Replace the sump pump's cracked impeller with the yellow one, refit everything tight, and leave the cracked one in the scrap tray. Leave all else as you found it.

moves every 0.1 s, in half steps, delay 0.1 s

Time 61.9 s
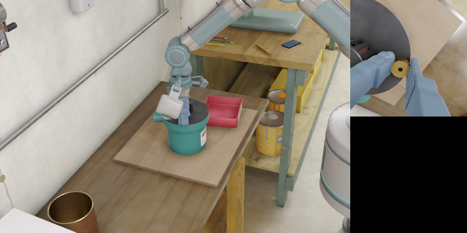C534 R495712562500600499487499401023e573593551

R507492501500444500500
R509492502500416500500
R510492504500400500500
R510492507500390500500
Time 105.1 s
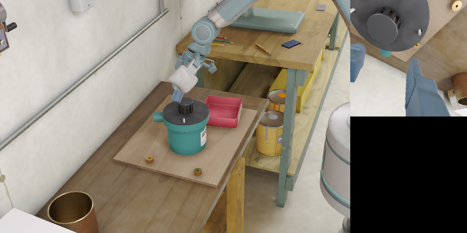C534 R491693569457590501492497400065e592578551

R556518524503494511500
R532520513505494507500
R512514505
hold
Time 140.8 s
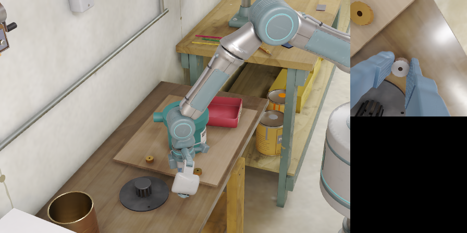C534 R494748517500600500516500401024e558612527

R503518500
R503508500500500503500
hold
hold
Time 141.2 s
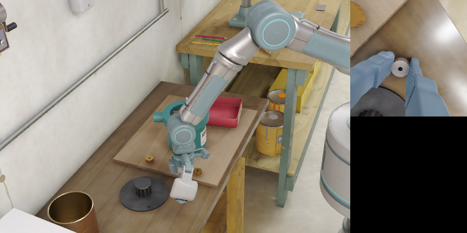C534 R494752517500600500513500401024e556615526

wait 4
R501496501500500500510
R501494501500500500509
hold
R503496500
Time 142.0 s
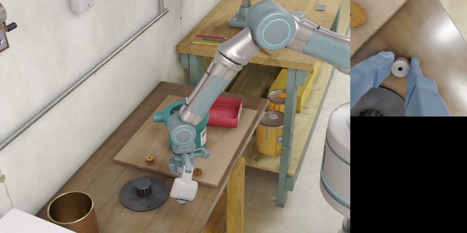C534 R494752517500600500513500401027e556615527

R503496500
R504482498
R504464496
R504436496
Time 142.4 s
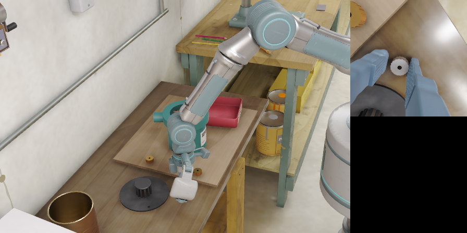C534 R494750517500600500513500401033e557614526

R503414500
R502396504
R502390510
R503392521
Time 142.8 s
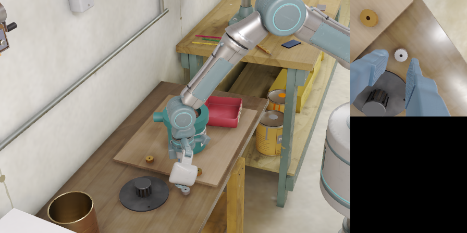C534 R494735517500600500513500401033e563604527

R503396538501502499500
R504408558501504499500
R505420575500504500500
R506442592499504499500
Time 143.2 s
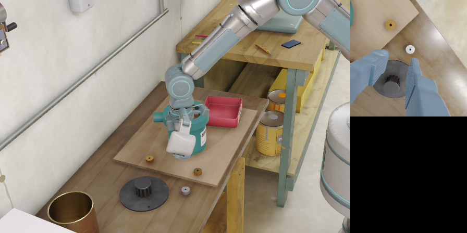C534 R494713524500600500512500401033e572593532

R507458600499506499500
R506476607500506500500
R507486609503506500500
R507494609503506500500
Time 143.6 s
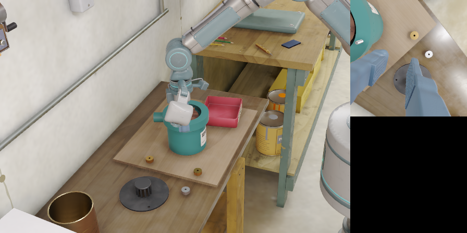C534 R495704544500600499508499400033e576589542

R506496607
R507498603500504500500
R508498593500506500500
R505498569
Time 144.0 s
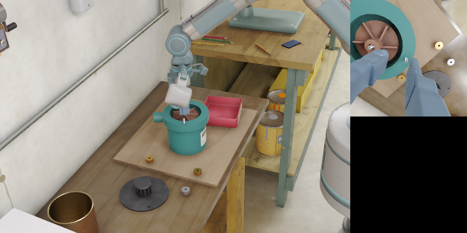C534 R496704567500600500505500400033e576590552

R502496545
R503496521
hold
hold
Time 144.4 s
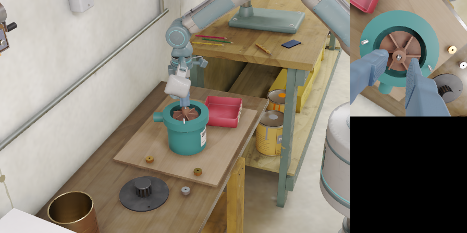C534 R496704577500600500503500400033e576591557

hold
R503498500
R503500500
R503514503
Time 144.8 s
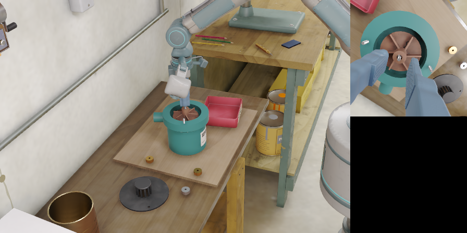C534 R496704577500600500503500400033e576591557

R502528504500502500500
R503538503
R501538501
R503530503
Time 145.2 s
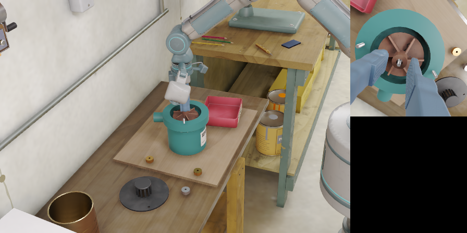C534 R496711578500600500502500400033e573594558

R502520504501500501467
R502508504
R502500504
R503496503
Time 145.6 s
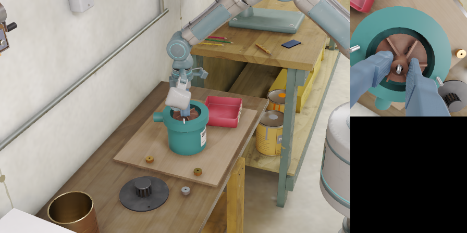C534 R496715579500600500502500400024e572595559

hold
hold
R503488500
R503482500
R503474500
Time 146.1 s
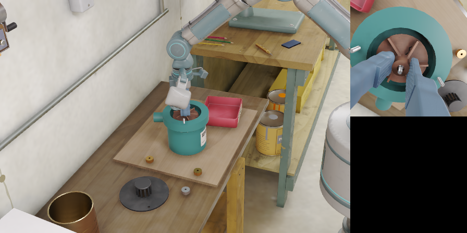C534 R496715579500600500502500400024e572595559

R503468500
R501460499
R501454499
R501456499501500501500
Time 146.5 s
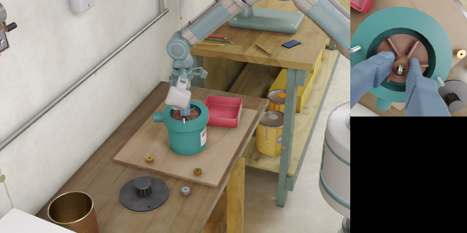C534 R496714579501600499502499400024e573594558

hold
R500464500
hold
hold
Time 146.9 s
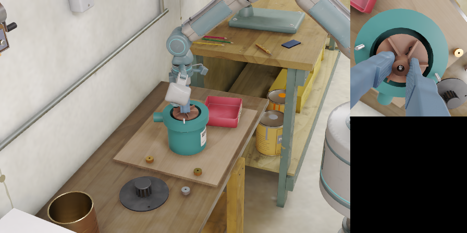C534 R496711579501600500502500400024e574593558

R503470500
R503462500
R501452499
R501450499
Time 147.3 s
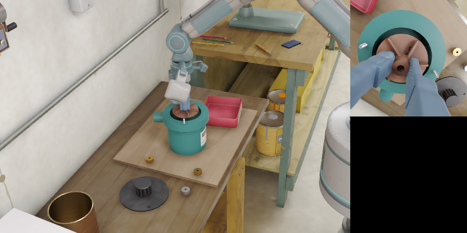C534 R496708579500600500502500400024e575592558

R501452501
R501476501
R500484503
R506476505
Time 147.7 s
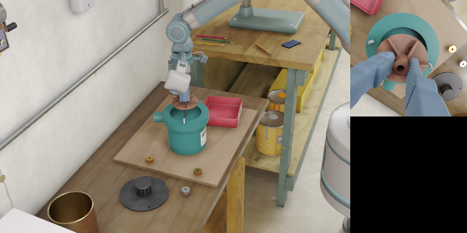C534 R496700578500600500502500400024e578590557

R523468526500498500500
R544468550500496500500
R562478572500496500500
R569488581500496500500
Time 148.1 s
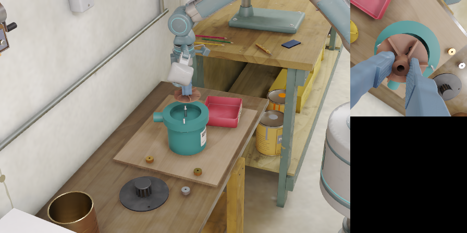C534 R500695583500600500504500400024e582587559

R571494586500494500500
R573498587
R571510586501496499500
R568526580501494499500
